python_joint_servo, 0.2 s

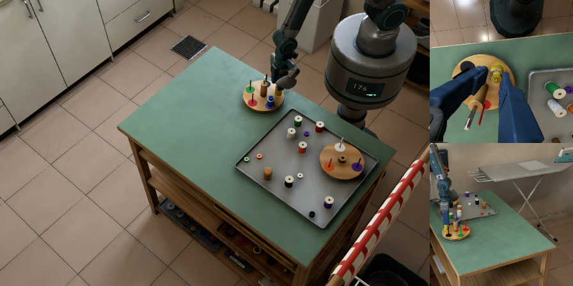R joints 57 33 129 1 19 -9, 257 -341 898, 0 1 -100, 75 67 1, 27. Torso joints 247. Base. Camera 1568 -210 2331, -55 -18 -81, -26 96 -4
arm.servo_j([0.987, 0.580, 2.245, 0.013, 0.324, -0.156])
arm.gripper.move(0.027)
torso.move(0.247)
base.move(0.000, 0.000, 0.000)

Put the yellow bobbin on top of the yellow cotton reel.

arm.servo_j([0.986, 0.577, 2.245, 0.011, 0.326, -0.154])
